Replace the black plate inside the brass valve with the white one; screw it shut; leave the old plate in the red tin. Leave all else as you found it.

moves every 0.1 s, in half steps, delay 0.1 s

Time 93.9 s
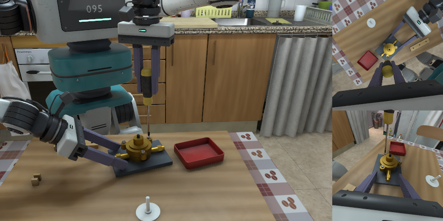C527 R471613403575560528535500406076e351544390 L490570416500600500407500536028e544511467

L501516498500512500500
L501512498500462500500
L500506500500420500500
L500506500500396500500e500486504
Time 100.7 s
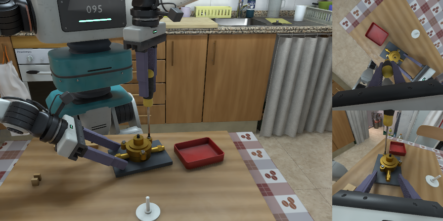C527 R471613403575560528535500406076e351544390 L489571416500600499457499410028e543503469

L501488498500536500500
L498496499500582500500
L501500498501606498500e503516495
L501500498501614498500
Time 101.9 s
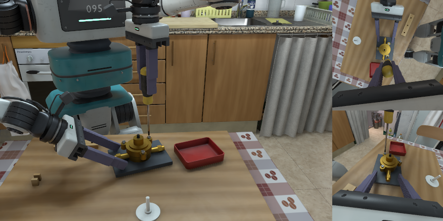C527 R471613403575560528535500406076e351544390 L490570416500600500452500588028e544512467

L501500498500616500500
L499500497500618500500
L501502498500618500500e501510498
L501502498498616499500
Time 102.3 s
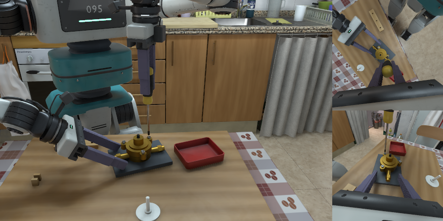C527 R471613403575560528535500406076e351544390 L489570416500600500549500587028e544516466

L501500498498616499500
L501500498500618500500
L499502497500618500500e499510497
L499502497501616498500
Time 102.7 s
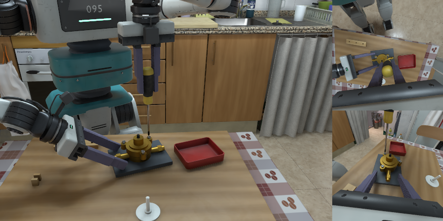C527 R471613403575560528535500406076e351544390 L489570416500600499599500516028e544518465

L500500500501610498500
L500502500500598500500e502506501
L501510498500560500500
L501514498500514500500
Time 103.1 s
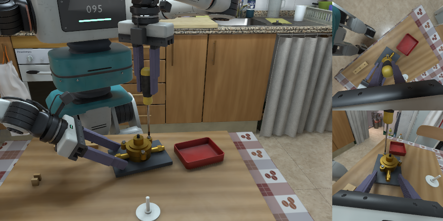C527 R471613403575560528535500406076e351544390 L489570416500600499588499452028e544520465

L499510497502462501500
L501506498500420500500
L501506498500396500500
L501504498499386502500e505490507
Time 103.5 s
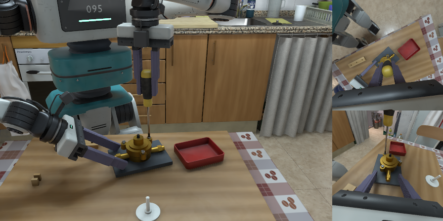C527 R471613403575560528535500406076e351544390 L489571416500600500599499487028e544520465

L501504498499382502500
L501504498500382500500
L501504498500382500500e501490503
L503506499499382502500
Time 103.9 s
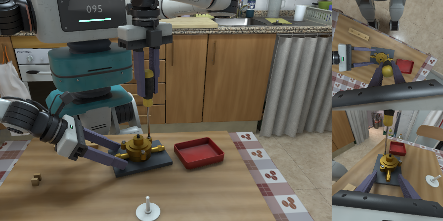C527 R471613403575560528535500406076e351544390 L489571416501600499564500577028e544517465

L503506499499382502500
L501506498502382501500e499488502
L501504498502382501500
L500504500500382500500
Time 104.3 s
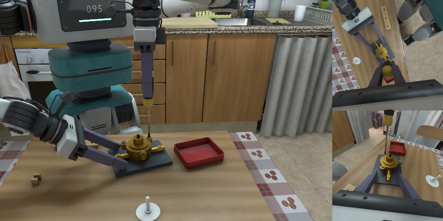C527 R471613403575560528535500406076e351544390 L490571416500600500480500598028e544515466

L500504500500380500500e502486505
L500504500500380500500
L499504497500382500500
L499506497499382502500e500486504
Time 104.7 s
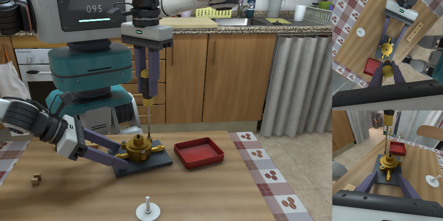C527 R471613403575560528535500406076e351544390 L490571416500600500411501545028e544512467

L499504497499382502500
L499504497499382502500
L499504497499382502500e498484504
L500504496499384502500
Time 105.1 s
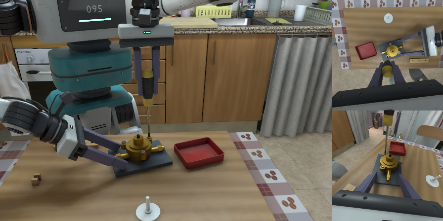C527 R471613403575560528535500406076e351544390 L489571416500600500405500469028e544510467

L500504496499390502500
L499504497500406500500
L499506497500444500500e498488504
hold
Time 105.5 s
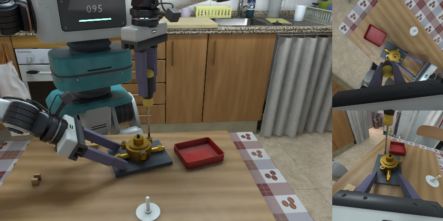C527 R471613403575560528535500406076e351544390 L489571416501600500452500412028e543506468

L501506498499496502500
hold
hold
L501496498500496500500
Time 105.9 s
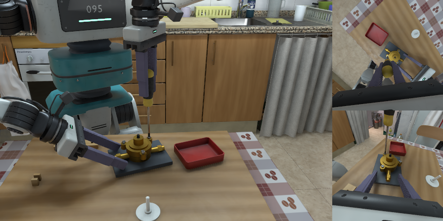C527 R471613403575560528535500406076e351544390 L489571416500600500456500410028e543505468

L500488500500498500500
L500488500500536500500
L501496498500582500500
L503500499500606500500
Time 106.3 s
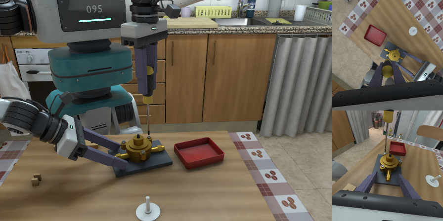C527 R471613403575560528535500406076e351544390 L489569416500600500439500420028e543505468

L501500498500612500500e504514497
L501500498501616498500
L501502498501618498500
L501502498500616500500e500514496
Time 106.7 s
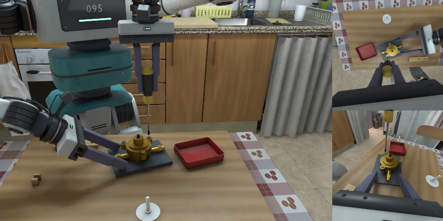C527 R471613403575560528535500406076e351544390 L489569416500600500400500495028e544509467

L501500498500616500500
L501500498500616500500
L501502498500618500500e501512498
L501502498501618498500
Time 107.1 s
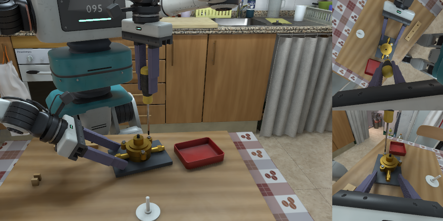C527 R471613403575560528535500406076e351544390 L490569416500600500443500582028e544513467

L501500498499616497500
L501500498500616500500
L501502498500616500500e501510498
L502502496500616500500
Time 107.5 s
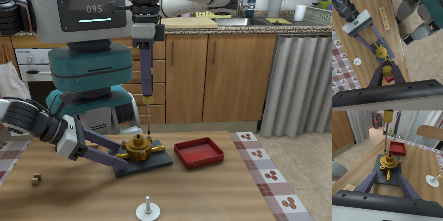C527 R471613403575560528535500406076e351544390 L490569416500600500528500596028e544516466

L501502498500618500500
L499502497500618500500e499510497
L499500497500616500500e498496499
L501500498500616500500e502484505
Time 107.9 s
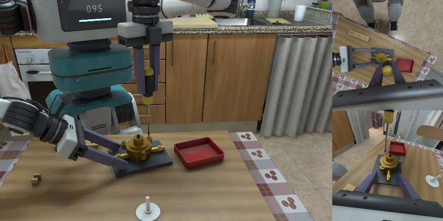C527 R471613403575560528535500406076e351544390 L489570416500600500593500538028e544518465

L500500500500616500500
L500500500500612500500e502504501
L501502498500598500500
L499510497500560500500
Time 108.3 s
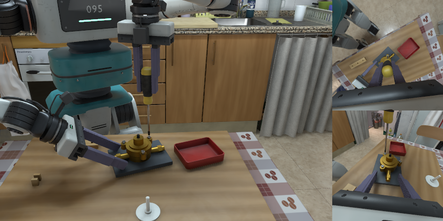C527 R471613403575560528535500406076e351544390 L489569416500600499594500465028e544517465

L498516499500514500500
L501510498500462500500
L501504498500420500500e501490503
L501504498500396500500
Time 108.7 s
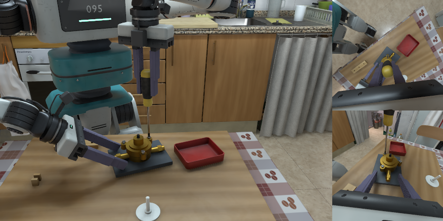C527 R471613403575560528535500406076e351544390 L489571416500600499595500468028e544519465

L503506499500386500500
L503506499501382503500e504490506
L503504499501382503500
L501504498500382500500
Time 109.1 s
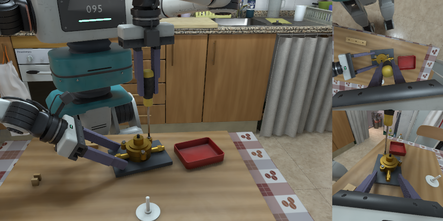C527 R471613403575560528535500406076e351544390 L490571416500600499580501560028e545515466

L500504500500382500500
L500504500500380500500e502486505
L501504498502380501500
L501504498502382501500
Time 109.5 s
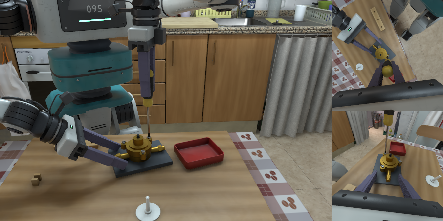C527 R471613403575560528535500406076e351544390 L490571416500600499513501599028e545513467

L500504500500382500500e500484504
L500504500499382502500
L500504500499382502500
L500504500500382500500e496482503
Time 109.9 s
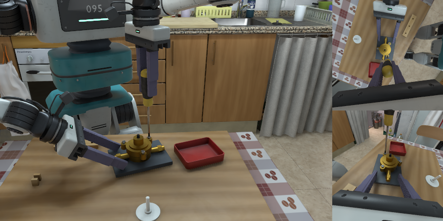C527 R471613403575560528535500406076e351544390 L490571416500600499431500572028e544510467

L498504499502382501500
L500504500502382501500e499482506
L500504500499382502500
L500504500500382500500
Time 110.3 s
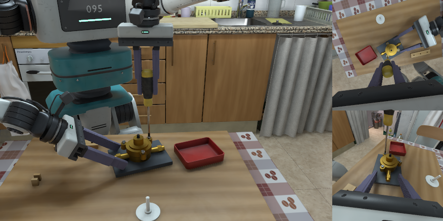C527 R471613403575560528535500406076e351544390 L490571416500600499402500479028e544505469

L500504500502384501500
L501504498502392501500
L500504500502406501500
L500504500500444500500
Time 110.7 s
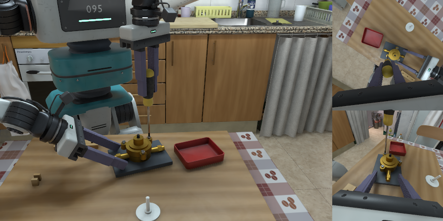C527 R471613403575560528535500406076e351544390 L489571416500600499448499414028e543503469

L500506500500482500500
hold
hold
L501496498502496501500
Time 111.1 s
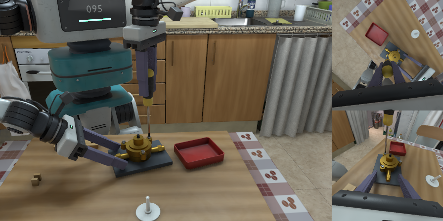C527 R471613403575560528535500406076e351544390 L489571416500600499455499410028e543503469

L501488498502498501500
L501488498500536500500
L499496497500582500500
L501500498501606498500e503516495
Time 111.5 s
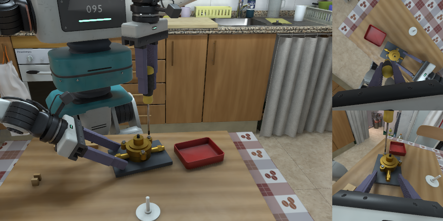C527 R471613403575560528535500406076e351544390 L489569416500600500432499427028e543504469

L501500498501614498500
L501500498500616500500
L501502498500616500500e504516497
L503502499500616500500
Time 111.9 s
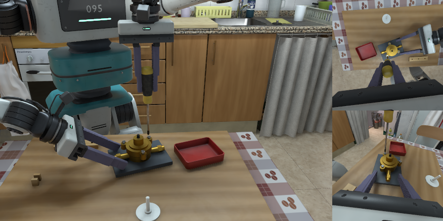C527 R471613403575560528535500406076e351544390 L489569416500600500400500495028e544507468

L501500498500616500500
L501502498501616498500e500514496
L501500498499618497500
L501500498500618500500
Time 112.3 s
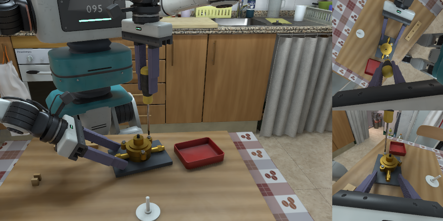C527 R471613403575560528535500406076e351544390 L490569416500600500434500575028e544511467

L501500498500616500500e503512499
L502502496500616500500
L502500496500618500500
L499502497500618500500e499510497
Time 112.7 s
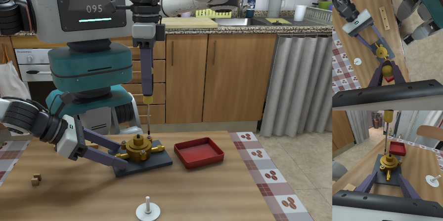C527 R471613403575560528535500406076e351544390 L490569416500600500517500598028e544514466

L499502497500616500500
L501500498500616500500
L501500498500616500500e501510498
L498502499500618500500
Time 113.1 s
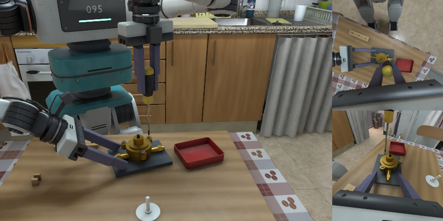C527 R471613403575560528535500406076e351544390 L490569416500600500593500538028e544517465

L498502499498616499500
L501502498500610500500e502506501
L501502498500598500500
L500508500500560500500
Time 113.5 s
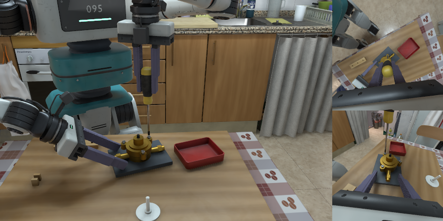C527 R471613403575560528535500406076e351544390 L489569416500600499590500457028e544519465

L500514500500514500500
L501510498500458500500
L501504498502414501500
L501504498502392501500e503494504
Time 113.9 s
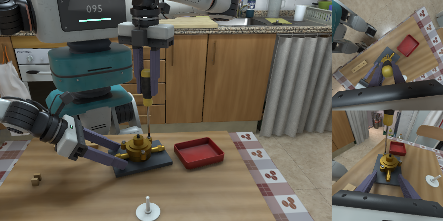C527 R471613403575560528535500406076e351544390 L489571416500600499595500470028e544520465

L501504498500384500500
L501504498500382500500
L501504498502382501500e501490503
L501504498502382501500
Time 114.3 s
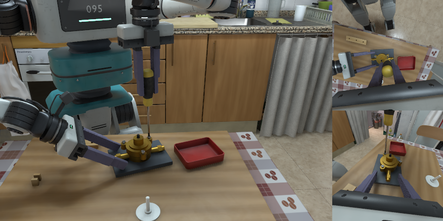C527 R471613403575560528535500406076e351544390 L489571416500600499584500554028e544519465

L500504500500382500500
L502504501499380502500e502486505
L502504501499380502500
L501504498502382501500
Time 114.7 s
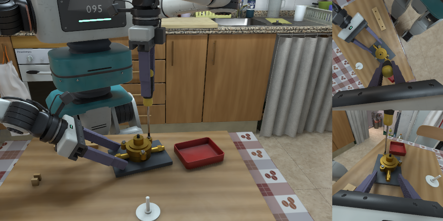C527 R471613403575560528535500406076e351544390 L490571416500600499510501600028e544516466

L499504497502382501500e499486502
L498504499500382500500
L498504499500382500500
L499504497499382502500e500488504
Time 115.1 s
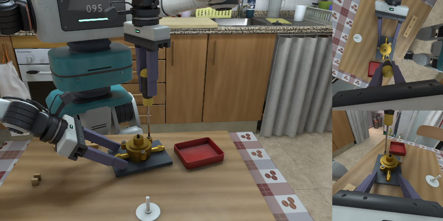C527 R471613403575560528535500406076e351544390 L489571416501600500421501561028e544512467

L501504498499382502500
L499504497499388502500
L499504497499400502500e498484504
L499504497499438502500
